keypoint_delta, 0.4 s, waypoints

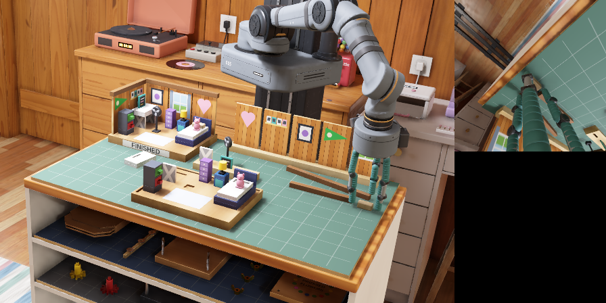R 384 645 1328, 8 98 16, -45 17 -87, 58. Base. Camera 681, 3 38 92, 100 -7 0

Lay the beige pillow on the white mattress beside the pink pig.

R500503500491504482509497515 B500500500
